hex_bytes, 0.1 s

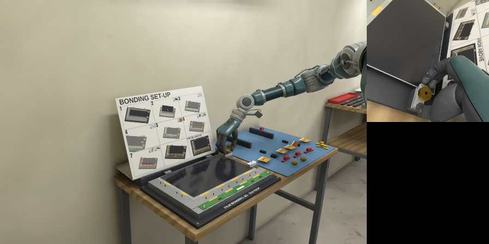R 199 510 1220, 1 100 0, -83 0 -56, 35, tips 15 22 124, 24 72 125, 6 72 125, -10 40 65, -22 40 58. Base. Camera 565, 0 30 95, 100 -1 0

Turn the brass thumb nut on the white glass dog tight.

800800800802800755A26800800800800800800800800800800800800800800800800800800
